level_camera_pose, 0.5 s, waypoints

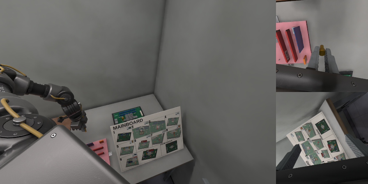R 263 644 74, -6 51 86, -15 84 -51, 110. L -347 703 403, 1 100 0, -4 0 100, 14. Base. Head 34 43. Camera 1624, 0 69 73, 100 0 0
R566661268494551586485584449110 L413676351501600500496500600014 B500500500 E500500

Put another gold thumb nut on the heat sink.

R566661269494551586484584449110 L447676367500600500424500565000
